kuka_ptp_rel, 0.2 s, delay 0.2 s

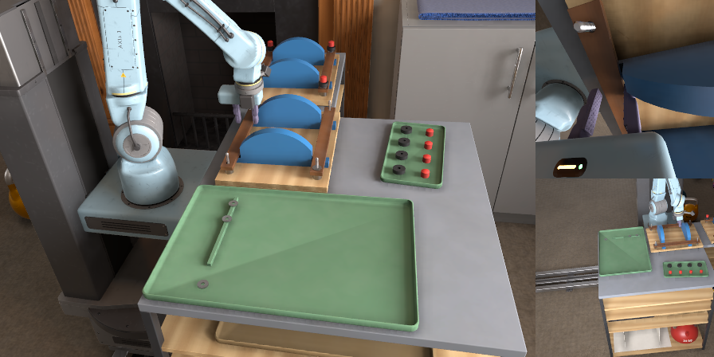R joints -21 0 -4 139 0 47 85, 327 109 49, -1 14 -99, 100 1 -1, 34. Torso joints 239. Base. Camera 638 -971 654, -21 79 -58, 98 21 -6

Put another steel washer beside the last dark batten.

PTP_REL {A1 1.14, A2 -2.48, A3 -0.99, A4 -3.20, A5 -3.36, A6 6.97, A7 -2.50}
GRIP(34.4)
